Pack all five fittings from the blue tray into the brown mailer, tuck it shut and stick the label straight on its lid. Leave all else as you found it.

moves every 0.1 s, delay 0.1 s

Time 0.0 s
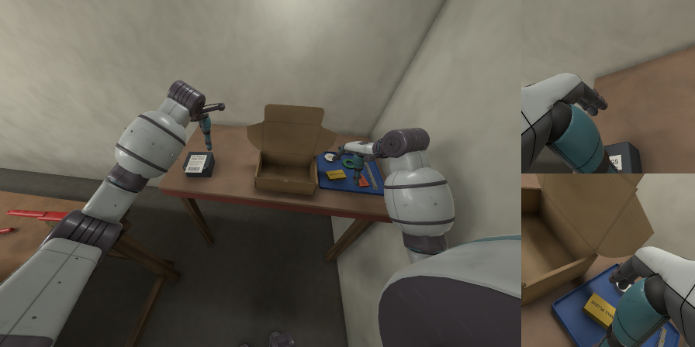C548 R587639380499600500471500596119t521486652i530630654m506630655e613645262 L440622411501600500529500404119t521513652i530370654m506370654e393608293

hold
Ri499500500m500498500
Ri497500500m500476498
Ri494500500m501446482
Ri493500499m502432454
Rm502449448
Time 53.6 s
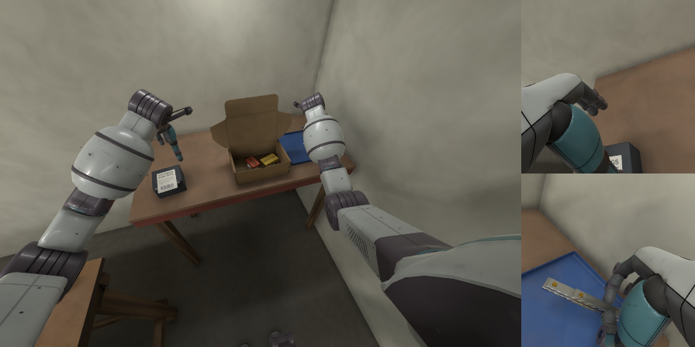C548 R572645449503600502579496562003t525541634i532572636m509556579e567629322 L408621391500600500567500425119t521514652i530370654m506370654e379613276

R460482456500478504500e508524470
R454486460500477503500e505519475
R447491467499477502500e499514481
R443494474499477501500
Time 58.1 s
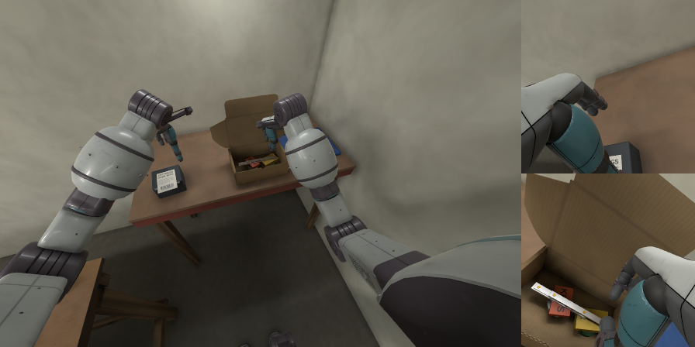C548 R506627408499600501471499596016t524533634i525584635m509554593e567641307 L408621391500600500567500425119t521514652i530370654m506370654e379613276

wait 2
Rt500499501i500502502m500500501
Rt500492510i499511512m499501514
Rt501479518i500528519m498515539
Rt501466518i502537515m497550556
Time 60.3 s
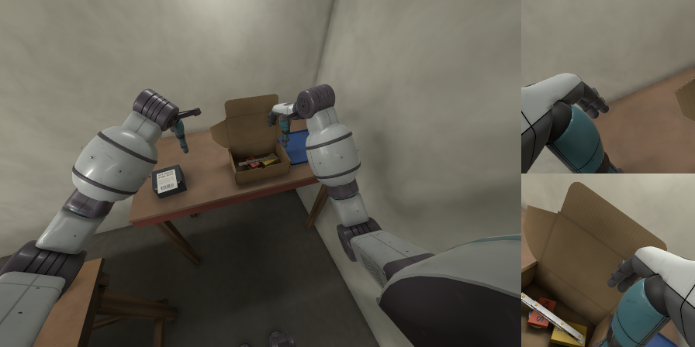C548 R517611411488598518457479588105t522495653i529619655m506621654e576640306 L419611399494598520545521413106t522505653i530380655m506378654e378612276

R532455520516484513500t499505500i500496500m500495500 L529475522520523503500t500490501i500505501m500504500e491499491
R528460530514485513500t500504500i500498500m500497500 L527476523520524501500t500498500i500501500
R524465540513486513500t500504500i500497500m500498500e502485519 L528478524520524500500t500497500i500503500m500505500
R517471548512487514500t500514501i500490501m500495500e492483525 L528476525520524498500i500501499m500504500
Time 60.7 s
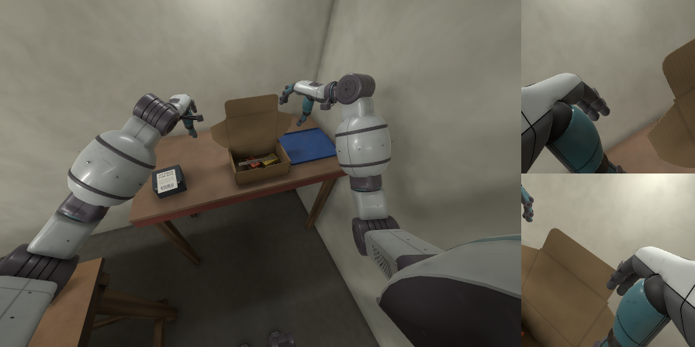C548 R529592422465588533445452569093t521501653i529614655m506615654e587636308 L432600410501588548513547413093t522497654i530385655m506383654e376611274

R509479553511489514500t500502500i500499500m500499500e484482528 L529477526520524497500t500495500i500501500m500502500
R494495551511490515500t500498500i500502500e473490523 L528478526520524495500t500481500i500510501m500506500
R482507544511491516500e465497516 L526480525518523494500t499500500i500501500m500501500
R484510526508495511500e474501507 L514487516511515496500t500505500
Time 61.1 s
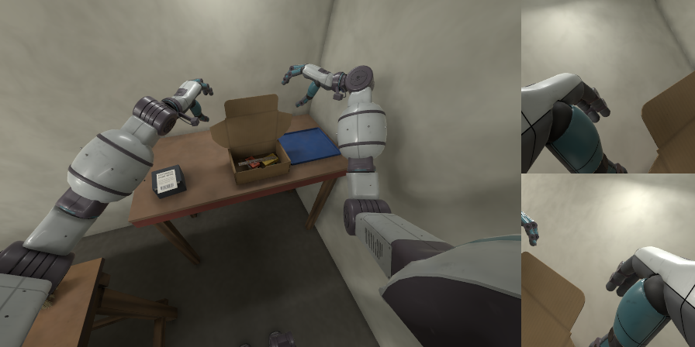C548 R529585443441572538447431549087t521505654i529612655m506613654e580629319 L446589421524571566488570429078t522488654i530390656m506388654e374609274

Re489501501 L504492506505506498500
R500499499501501501500
hold
hold
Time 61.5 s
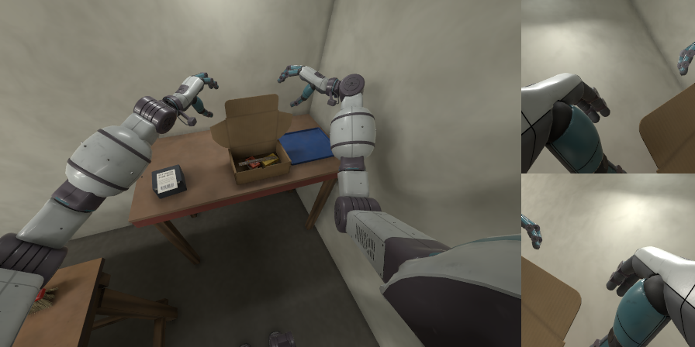C548 R526586447435565540451425545090t521503654i529613655m506613654e573629321 L449586424531566568483575436089t522497654i530387655m506387654e372604277

hold
R498502502 L499502502
R498501501 L499501502
hold
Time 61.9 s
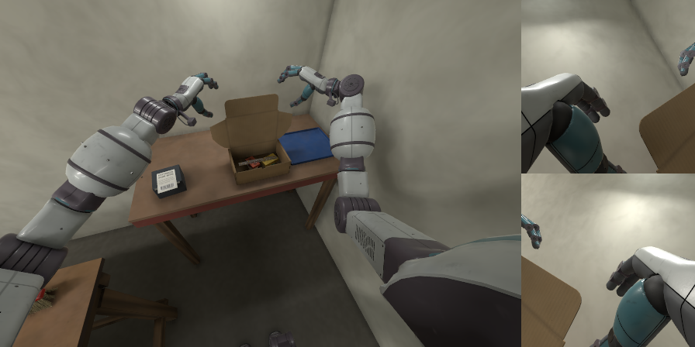C548 R526587447436565540451425545090t521503654i529613655m506613654e573629320 L449587424532566568483575436089t522497654i530387655m506387654e372604276

R500499500
L500500500
hold
hold
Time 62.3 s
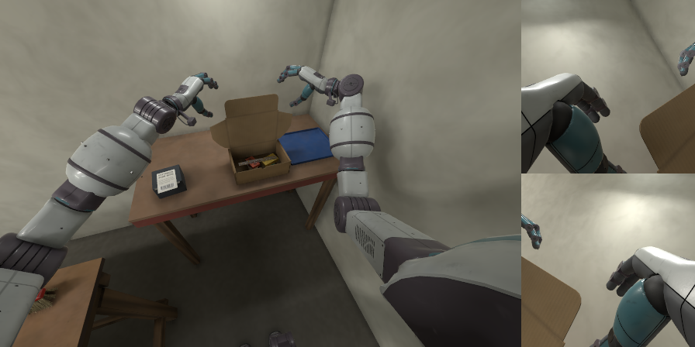C548 R526586447436565540451425545090t521503654i529613655m506613654e573629321 L449586425532566568483575436089t522497654i530387655m506387654e372604277

Le511514499
Le520525499
Le525529499
L501500500e527528500
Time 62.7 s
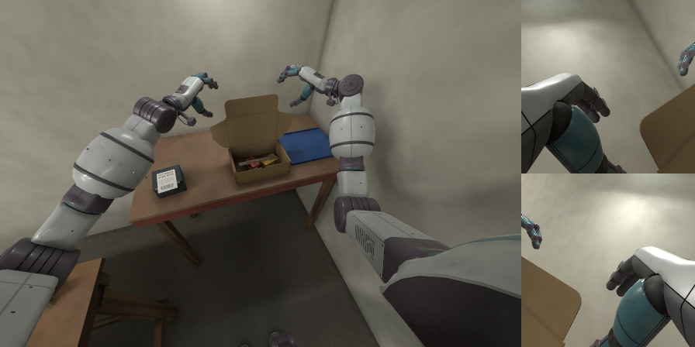C548 R526586447436565540451425545090t521503654i529613655m506613654e573629321 L448587425532566568483575436089t522497654i530387655m506387654e376609277

Le530528501
Le533528501
Le536527502
Le538525502
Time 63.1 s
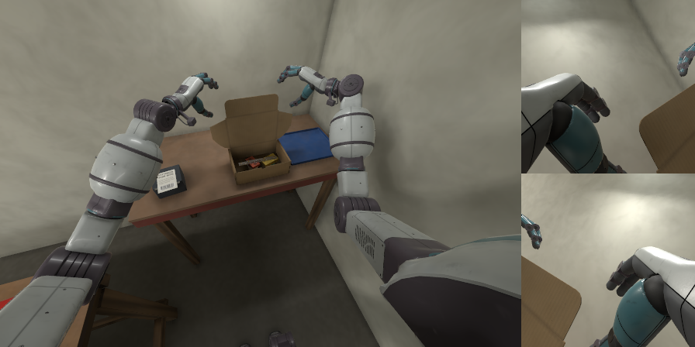C548 R526586447436565540451425545090t521503654i529613655m506613654e573629321 L448587425532566568483575436089t522497654i530387655m506387654e388621277

L501501500e540523503
R500501500 Le530516503
hold
hold
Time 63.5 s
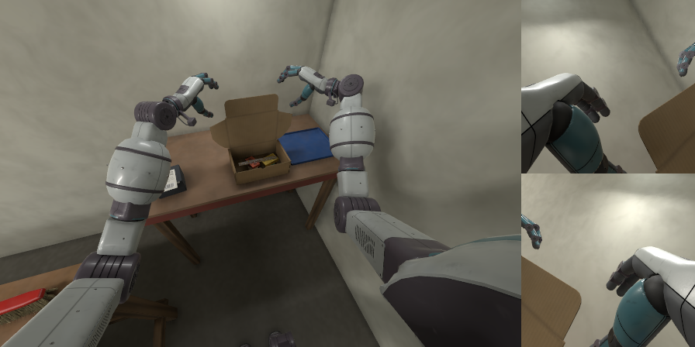C548 R526587447436565540451425545090t521503654i529613655m506613654e573629321 L448586425532566569483575436089t522497654i530387655m506387654e403630278

hold
hold
R495508497 L507508500
R490515493 L514515500500500499500
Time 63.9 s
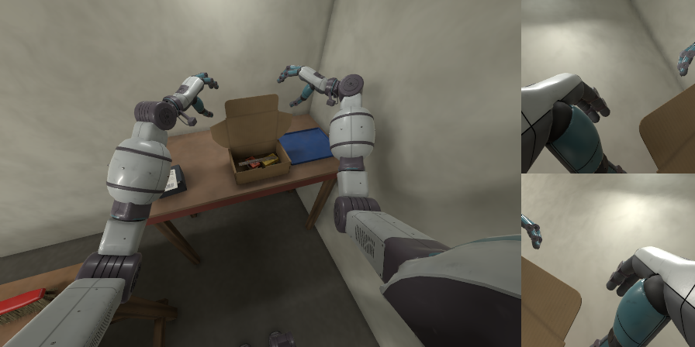C548 R525586447436565540451425545090t521503654i529613655m506613654e573629321 L449587425531566569483575436089t522497654i530387655m506387654e404630278

R488519492 L516520499
R489517492 L515517499e506507495
R489516492 L516517499e505506495
R489517492500498499500 L515517500500501500500e504505496
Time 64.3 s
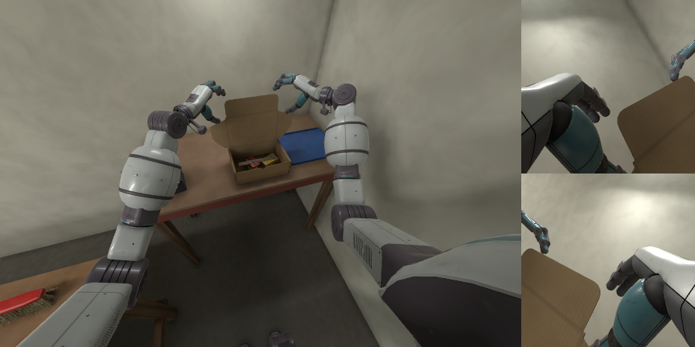C548 R520595443436565540452425545090t521503654i529613655m506613654e570635315 L456596424532565569484575436089t522497654i530387655m506387654e408634275

R492511496500492500500 L511511501500508500500
R496503500500485500500 L504503502501515500500
R497500502500481500500 L498500503500518500500e464470509
R497502502499481500500 L498502503499519499500e482478512
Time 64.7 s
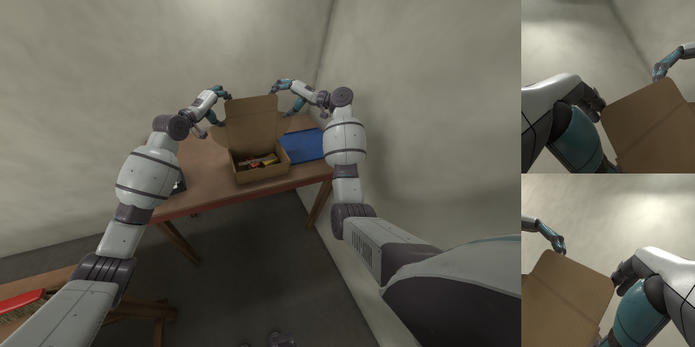C548 R517597442431565530445425536090t522503654i529613655m506613654e570633317 L460598425541565564475575439089t522497654i530387655m506387654e400630276

R498501502499481500500 L501500502500520499500
R499499501500481501500 L502499502500520500500
R500498498502480502500 L502498498502520500500
R501502494503480502500 L503500494505521500500
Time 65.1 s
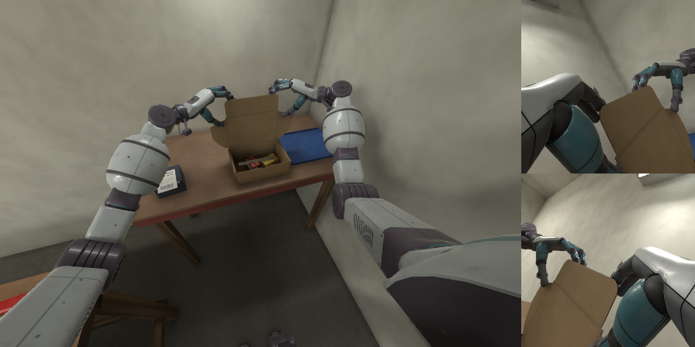C548 R516597441424564510438424519090t522503654i529613655m506613654e571621328 L461598425557565550459576449089t522497654i530387655m506387654e395621282

R503502491505480502500 L502502491506521500500
R502501490505480503500 L503500491506521500500
R502502491505482502500i501499500 L503501492505518501500t499500500
R501503493505486500500t500501500m500499500 L503501493504514502500t498500499
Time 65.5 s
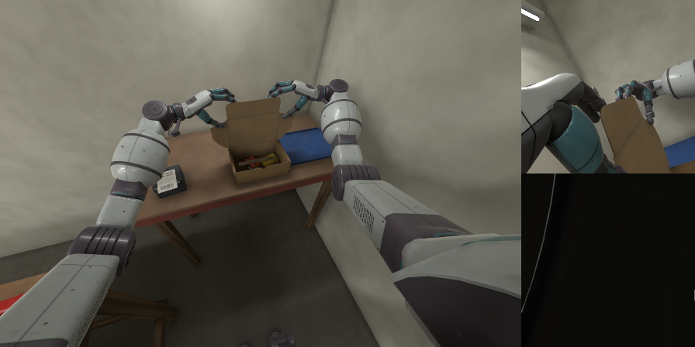C548 R517598436421560491440420495091t522502654i529614655m506613654e570610338 L463599420570561537447579470090t523497654i530387655m506387654e401618289

R501502494505488499500t499504500i501497500 L503502493504512503500
R501502493505488499500 L503502494504512504500
R500504491509487497500t498504500m500499500e502479511 L504504492506514507500
R499506488514485495500e509482508 L506506490509515512500t497500500
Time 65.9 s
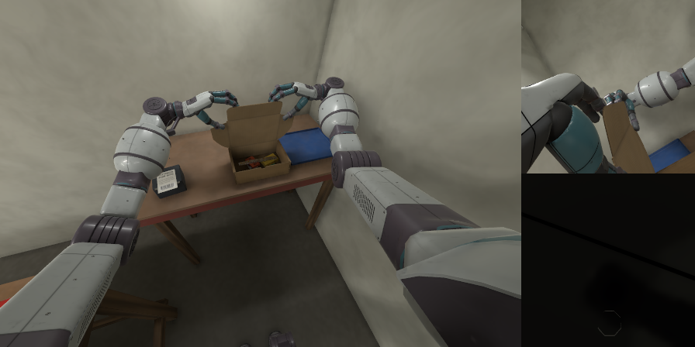C548 R517599433424562482442422478089t524504654i529613654m506612654e569600344 L464600417573562528439578486090t523497653i529387655m506387654e404613295

R499507486519488493500t498502500e517493500 L508507489512512516500
R498508485521492492500t497501500i501498500e525506492 L509508489513508518500
R496508487521494490500t497500500i501499500m500501500e530506490 L509507491512506520500
R494508490519495488500t497499500e532500492 L508508495509504521500t496499500e495492504
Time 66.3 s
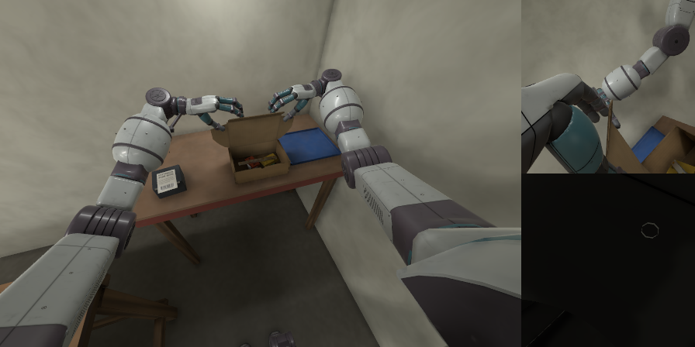C548 R517603427434575493439441447087t524505654i529613654m506612654e579599342 L468604412559575530420559510091t522498653i529387655m506387654e401607298

R493507493519498487500e533497491 L508505499508501521500i501501500
R492508495519501486500e529502489 L508505501508498522500
R492507498518504487500e523506489 L507505503508496521500
R492507500517506487500t498499500e519507489 L505506504507494520500
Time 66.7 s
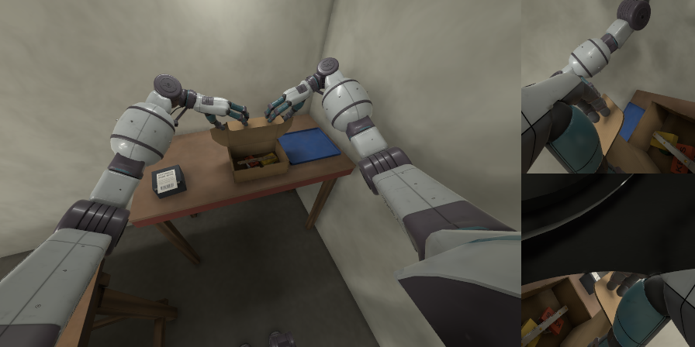C548 R516606426449585512430467436088t523505654i529613654m506613654e589598339 L470607412536585539407533514090t521497653i530387655m506387654e399604298

R492505503516507489500 L503504506507493518500i500499500
R492504505514507491500 L502503507506493515500t499500501
R496505503509504495500 L501504505503496509500t501500500
R499502502 Lt502500500
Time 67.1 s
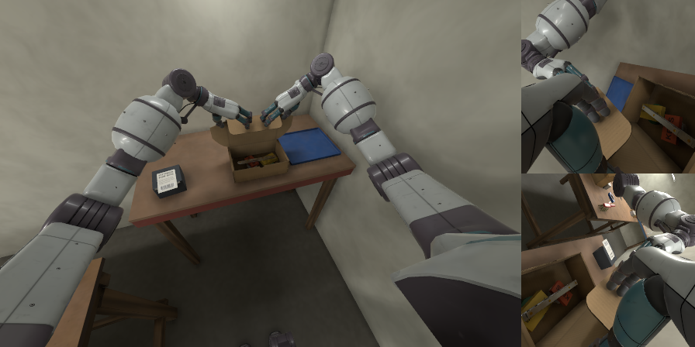C548 R513608428464587535421491439088t522504654i530612654m506612654e595600336 L470609415511587549401509507090t519497653i530387655m506387654e396600300

R500502502
hold
hold
R500502501500500499500
hold
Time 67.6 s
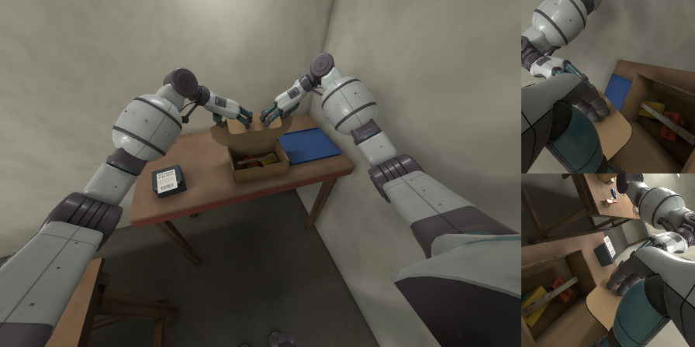C548 R513608428464586536421492439088t522504654i530612654m505613654e596601335 L470608415510586549401508507090t521497653i530387655m506387654e396599300

L501501500
hold
hold
hold
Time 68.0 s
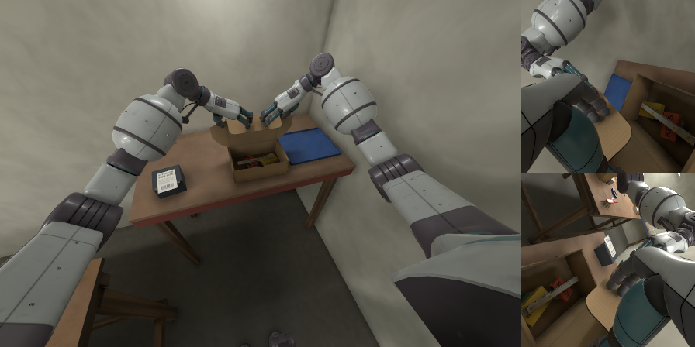C548 R513608428464586536421493439088t522504654i530612654m505613654e596601335 L471609415510586549401508507090t521497653i530387655m506387654e396600300

R502493498500505495500 L498489498499499505500
R504485497501507491500 L495480496497500508500
R510484505501499494500t499499499i500501500 L487479499498506504500
R515492514498490500500 L481491504498513499500
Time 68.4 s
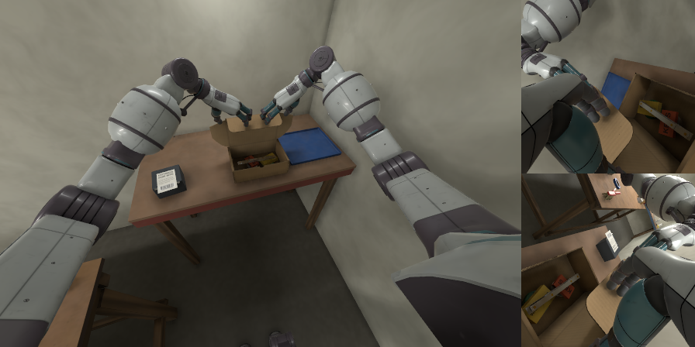C548 R515603428472588539419500442089t522504654i530614654m506613654e598597337 L468602414506588547400501510090t521497653i530387655m506387654e394594303

R513500517496487503500 L481500508498514496500
R508501516496487503500 L486500510498513496500
R507502512496488501500i500498501 L489501508497512496500
R507501510496489501500i500497501 L490500506497511496500
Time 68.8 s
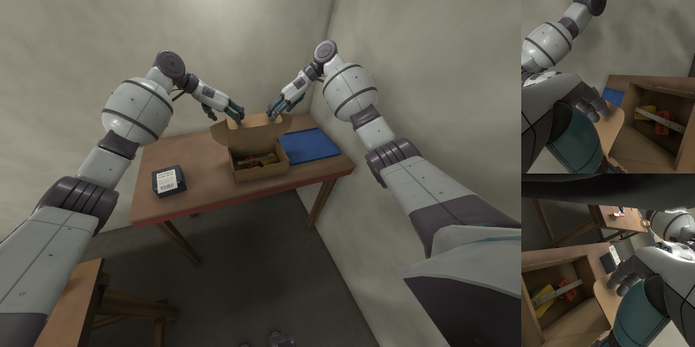C548 R520602433463589528430493429091t521503653i530615654m506613654e593592341 L462602416518588543404507527090t521497653i530387655m506387654e396591304

R506507508494491501500i500496501 L492507504494509496500
R504515506490493500500e481480513 L493514503491506495500
R502520505489496497500e483478513 L496518503489504497500
R502520504490499494500i501496500e483482511 L497520502488502500500
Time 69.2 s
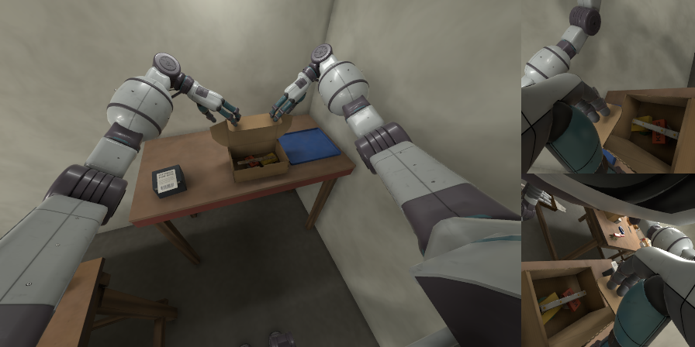C548 R521606435459590512440483422091t521503653i529615655m506613654e584584348 L459606418530590531409518537090t521497653i530387655m506387654e401586310

R500519501493504491500e490494504 L501517501489497504500
R498520498495509488500i501500500e501506498 L503516499491491507500
R498514496497513490500i500502500m501496501 L505510498494487505500
R498507495498515495500 L504504496496485501500t501500500
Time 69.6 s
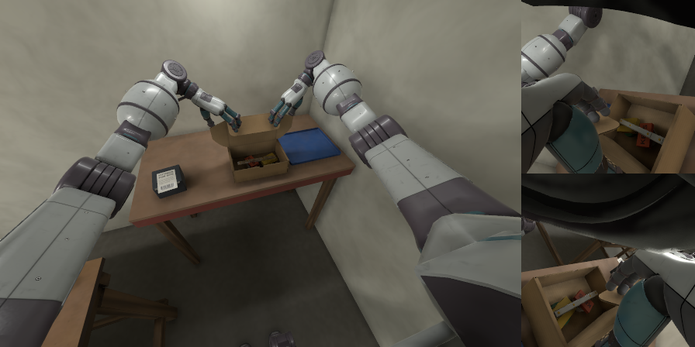C548 R522614435471596505430482431091t520503653i530612655m506616654e581582349 L460614417522596519405517525090t520497653i530387655m506387654e405585312

R498503494498516498500t501500501m500495501 L504502495497484499500
R497503492498517500500t502500501 L505502494498484498500
R494502488500520503500 L510501492502481497500t503500500
R490499483503522507500t504501501m498498500 L516500489506479495500e476533469
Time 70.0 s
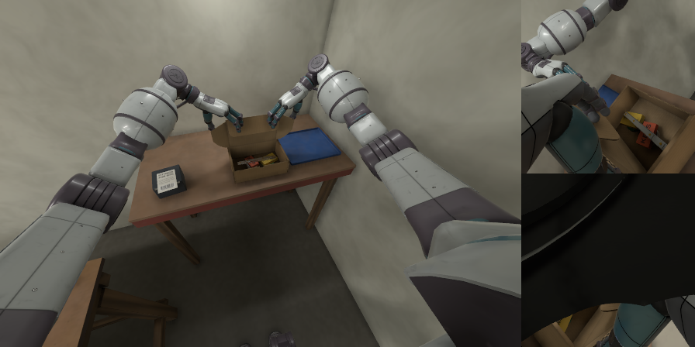C548 R521615432474596508417482447091t519501653i530613655m507612655e588588345 L461615415519596520402519504092t519499653i530387655m506387654e401591307

R487496479502518512500t504502501e530540466 L522497487508484490500t504497501
R485492479501512517500t504504501m497501500 L523493488509490486500
R486493486498506517500 L518494494506495485500t503494501
R488495493496502514500t503505500m498503500 L514495500503498485500t502493501
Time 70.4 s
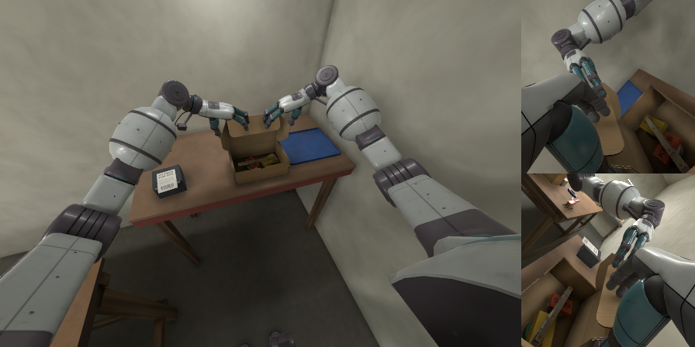C548 R515613425460590516412467465092t521500654i530613655m506610655e600602333 L470612411527590534406533487094t522501653i530387655m506387654e394605296

R489496496496501513500t503506500 L512495502502500486500t502493501
R490497495496501512500t502506500m500502500 L511497501502500487500t501493501
R493497496497500507500m500502500 L508498500502500492500t501494501
R496498498499500503500m501501500 L504499499t500494501
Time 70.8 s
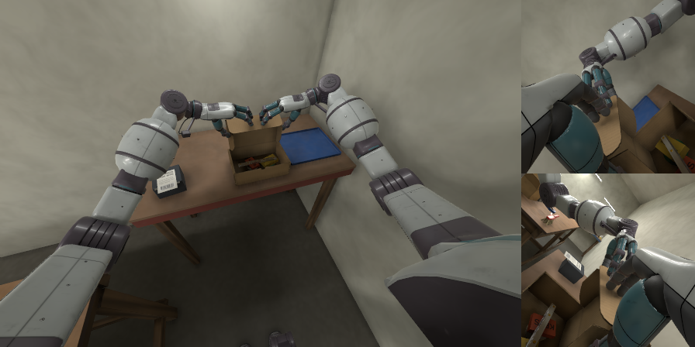C548 R511611422445583512419451468090t523502653i530613655m504613655e598609328 L475610411542583537414550487091t523498653i530387655m506387654e398613291

R498498499t500504500
hold
Rt499504500 Lt499496500
Ri500501500
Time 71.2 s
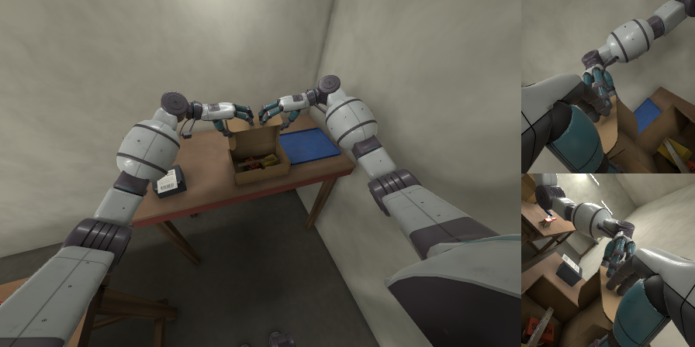C548 R510610422444582511420449468090t523503653i530613655m505614655e598609328 L476610411543582538415551487089t523496654i530387655m506387654e399614291

R500499500497501501500t499504500m500499500 L500500500498499498500
R501498502491503503500 L498499500494496493500t499497500
R502497503486505504500 L496498501491493488500
R502497504484506505500t500502501 L495499501489492486500
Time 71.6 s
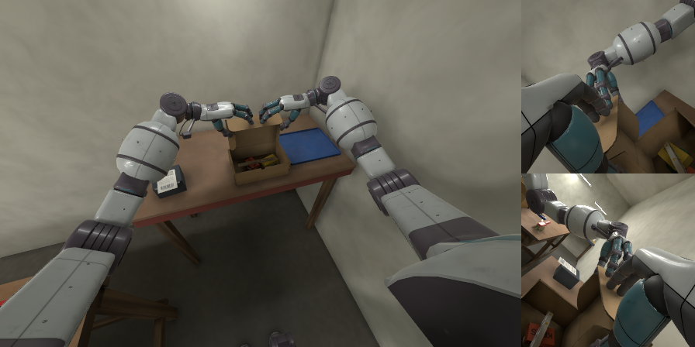C548 R511610423442581505420445475089t521504653i530614655m505613655e597609329 L475610411547581535419555481088t521495654i530387655m506387654e399615291

R503498504484507506500 L495498500489492486500t500499499
R503498504484506506500i500499500 L496498500489492487500
R503499504487508505500 L496499500491490489500t500500499
R502498504493512503500t500501500 L497499501496487494500
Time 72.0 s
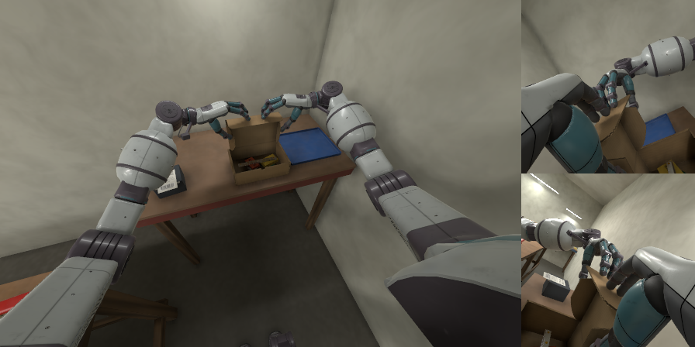C548 R512609424436576492424435497089t521504654i530614655m505613655e595610329 L473608411559576528435565461089t521496653i530387655m506387654e400619287

R501500502498515501500 L497501501499485498500
R501499501500517501500t501501500 L498500501501483499500t501500501
R500500501501514499500e518508483 L499501502500486501500t501500501
R497502501500506494500t502501500 L502502503496495505500t501500501
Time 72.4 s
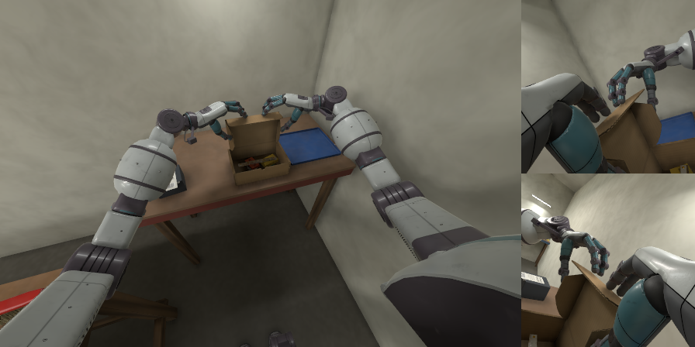C548 R512609426434575503426434516089t520504653i530613655m505613655e600615322 L472608412554575539447566446089t521496653i530387655m506387654e398625280

R496503500499499492500 L504502503495501507500
R499506495501496496500t502501500 L504506496499503504500
R503509488504496502500 L503509488504504500500
R505512482506494505500m501499500 L504509482508506498500
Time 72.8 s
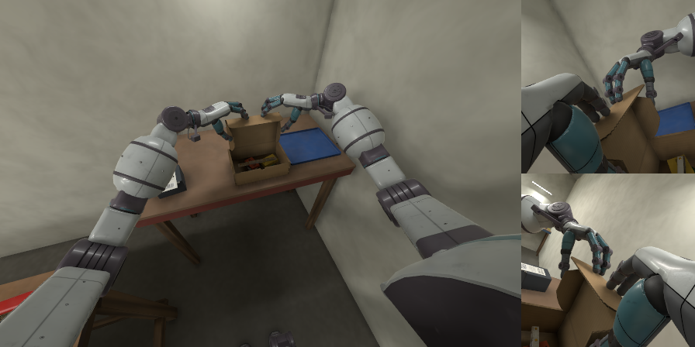C548 R512610424438578504423438514091t521504653i530614655m505615654e604615320 L473611410550579537443562446091t521497653i530386655m506385654e396624280

R505513480507493505500t501500500m501497501 L505510481509508499500e499514484
R505514482506492504500 L504512483508508499500t501499500
R505515484505491504500 L503513484508509498500m500501500
R505517484505489504500m501495500 L503514484507510498500m500502500
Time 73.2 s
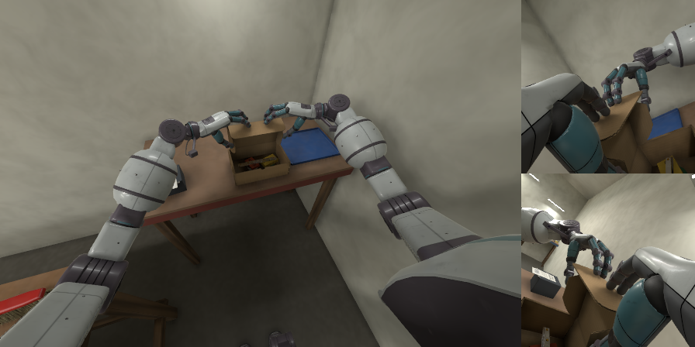C548 R515613417432573505427432501092t521503653i530613655m506617655e604620316 L475614404555573541439568459091t521498653i530386655m506385654e396628274

R505519485505489503500m500494500 L503515485506511499500
R505519486504489502500m500493500 L502516486505511500500
R505521488504488501500 L502518487505512500500m500502500
R504522489503486500500m500492500 L502520489504513501500
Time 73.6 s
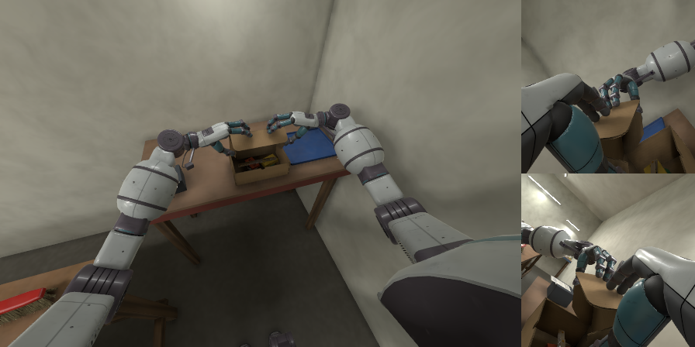C548 R517620410427568500433428484092t522502653i530613655m506617654e603623314 L476620397562568539435572476092t522498653i530386655m506385654e398633270

R503520491502487499500m500491500 L501518492502512501500m500503501
R501513496501492499500t500502500 L500511497501508501500t500498501m499503501
Rm500491501
L501500500t500497500m499502500
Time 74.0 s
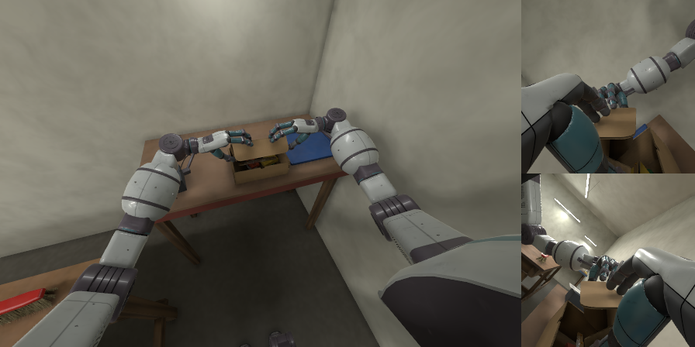C548 R519625406426567492437427472092t522502653i530613655m506615654e600623315 L477626393566567533432572489091t522498653i530386655m506387655e401634270

R500502500t499502500 Lt500499500
Rt499503500m499492500 Lt500497500i499502500
Li499503500
R500502502500501498500t499501501i500502500m499494500 L499500501
R502502503501502495500t500500501m499496500 L496499501500502498500i500501500m500500499
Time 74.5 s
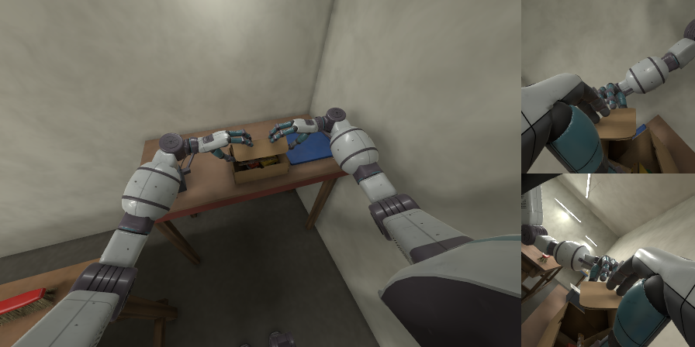C548 R519625406427567491437428472091t521502653i530613655m506613655e599623316 L477626393566568532432572489090t522498653i530388655m505388655e401634271

R503501504502503491500i500501500m499495500 L492497502500505496500t500499500i500498500m500498500
R504500505503504490500t500497500i500504500m500499500e515490500 L491497502500506495500t500501500i500496500m500497500
R504500505503504491500 L491496502501506496500
R503501503502503494500t500497500m500499500 L493499499501508502500t500503500i500497500m500497500
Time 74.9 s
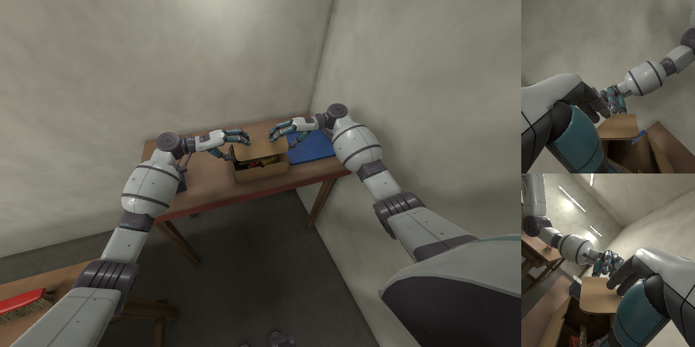C548 R520625408433574496429435472095t521500654i530615655m505615655e603620316 L474624393571564529435575493090t522498653i529387655m505387655e402633273

R501501502 L497500496501509510500
Rt501499500m499498500 L502502496502508517500t500504500i500497500m500496500
R500502501 L507503496503507519500t500502500
R500503500500500499500m499498500 L509505496504506520500e486479513
